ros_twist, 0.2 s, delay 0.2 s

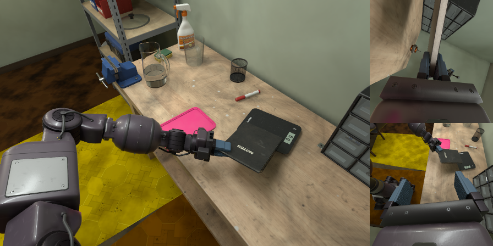R 609 -80 1296, -11 89 -45, 97 20 16, 94. L 632 343 1005, 70 -70 -10, 22 8 97, 13. Camera 306 33 1632, 33 58 -74, 82 -56 -7

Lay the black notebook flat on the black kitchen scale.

right_twist: {linear: {x: 0.000, y: 0.001, z: 0.000}, angular: {x: 0.00, y: 0.00, z: 0.00}}
right_gripper: {position: 0.094}
left_twist: {linear: {x: 0.179, y: 0.024, z: -0.004}, angular: {x: -0.04, y: 0.06, z: 0.49}}
left_gripper: {position: 0.000}
